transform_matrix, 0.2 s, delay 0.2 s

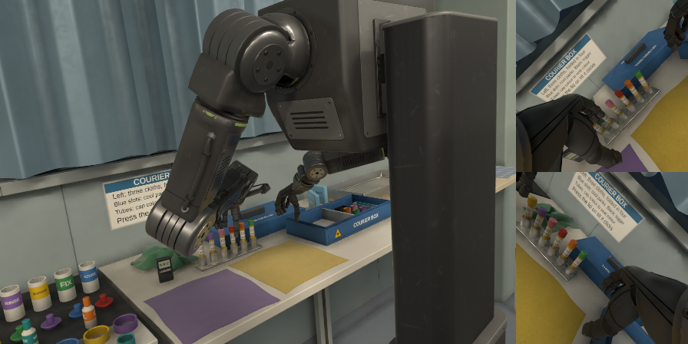R 495 -245 104, 10 1 -100, 99 8 10, 57, tips 13 4 105, 18 74 105, 3 73 105, -10 72 102, -23 75 92. L 493 -14 129, 13 -2 -99, -98 15 -13, 57, tips 13 -4 105, 18 -74 105, 4 -73 105, -10 -73 102, -23 -75 92. Base. Camera -352 564 473, 76 -63 -19, -65 -75 -10
right matrix: -0.076 0.992 0.098 0.495 0.997 0.075 0.008 -0.245 0.001 0.098 -0.995 0.104; gripper: 0.057; thumb: 0.013 0.004 0.105; index: 0.018 0.074 0.105; middle: 0.003 0.073 0.105; ring: -0.010 0.072 0.102; little: -0.023 0.075 0.092
left matrix: -0.149 -0.980 0.129 0.493 -0.989 0.147 -0.022 -0.014 0.003 -0.131 -0.991 0.129; gripper: 0.057; thumb: 0.013 -0.004 0.105; index: 0.018 -0.074 0.105; middle: 0.004 -0.073 0.105; ring: -0.010 -0.073 0.102; little: -0.023 -0.075 0.092
base: 0.000 0.000 0.000

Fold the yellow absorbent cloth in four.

right matrix: -0.061 0.998 0.028 0.498 0.998 0.061 0.002 -0.246 0.000 0.028 -1.000 0.047; gripper: 0.045; thumb: 0.013 0.009 0.105; index: 0.018 0.066 0.105; middle: 0.004 0.067 0.105; ring: -0.010 0.067 0.102; little: -0.023 0.071 0.092
left matrix: -0.120 -0.992 0.037 0.502 -0.993 0.120 -0.006 -0.048 0.002 -0.037 -0.999 0.054; gripper: 0.046; thumb: 0.013 -0.009 0.105; index: 0.018 -0.066 0.105; middle: 0.004 -0.067 0.105; ring: -0.010 -0.067 0.102; little: -0.023 -0.071 0.092
